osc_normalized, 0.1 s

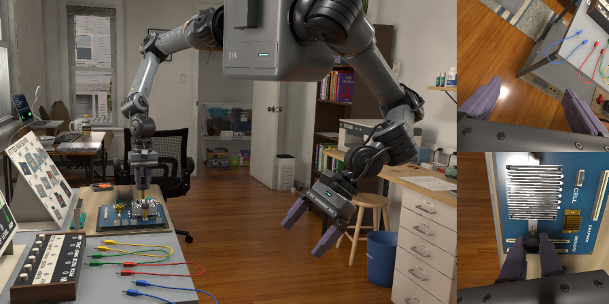R 207 -417 113, 0 0 -100, 98 -20 0, 23. L 192 331 171, 53 -28 -80, -8 -96 28, 94. Camera 858 932 517, -60 -78 -18, -80 60 3

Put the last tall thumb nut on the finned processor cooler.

[-0.007, 0.002, -0.009, -0.006, -0.003, 0.011, 1.00, 0.000, 0.000, 0.000, 0.000, 0.000, 0.000, -1.00]
